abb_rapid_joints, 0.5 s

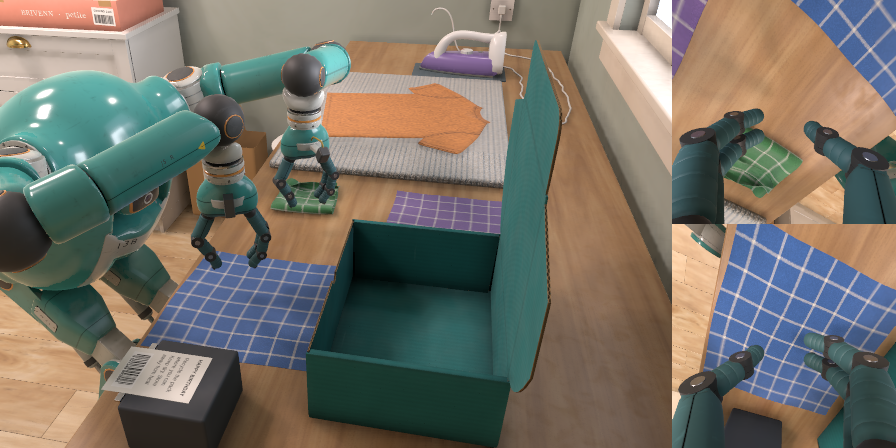R joints 132 71 -69 112 109 -99 35, 477 -148 839, -1 1 -100, 78 62 0, 40, tips 0 -29 146, 12 28 147, -12 28 147. L joints 132 58 -67 104 -74 101 -51, 490 81 839, -1 0 -100, -64 -77 0, 40, tips 0 29 146, 12 -28 147, -12 -28 147. Torso joints 230. Base. Camera 953 -783 1382, -36 77 -53, 91 42 0
T_ROB_R: MoveAbsJ [131.8,70.9,-69.1,112.1,108.8,-98.7,34.7], vmax, fine, tool0;
T_ROB_R: g_MoveTo 40.2;
T_ROB_R: Set_thumb [0.0,-29.1,145.8];
T_ROB_R: Set_index [11.5,28.0,146.5];
T_ROB_R: Set_middle [-11.5,28.3,147.0];
T_ROB_L: MoveAbsJ [131.6,57.9,-67.1,104.5,-74.4,101.2,-51.4], vmax, fine, tool0;
T_ROB_L: g_MoveTo 40.2;
T_ROB_L: Set_thumb [0.0,29.1,145.8];
T_ROB_L: Set_index [11.5,-28.3,147.0];
T_ROB_L: Set_middle [-11.5,-28.0,146.5];
Set_torso [229.5];
Set_base [0.0,0.0,0.0];

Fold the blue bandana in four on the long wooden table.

T_ROB_R: MoveAbsJ [129.1,77.7,-70.0,108.5,106.8,-98.9,37.5], vmax, fine, tool0;
T_ROB_R: g_MoveTo 40.4;
T_ROB_R: Set_thumb [0.0,-28.6,145.7];
T_ROB_R: Set_index [11.5,28.1,146.4];
T_ROB_R: Set_middle [-11.5,28.4,146.9];
T_ROB_L: MoveAbsJ [132.7,47.7,-67.5,99.4,-76.8,100.5,-65.5], vmax, fine, tool0;
T_ROB_L: Set_thumb [0.0,29.2,145.8];
T_ROB_L: Set_index [11.5,-28.4,146.9];
T_ROB_L: Set_middle [-11.5,-28.1,146.4];
Set_torso [227.8];
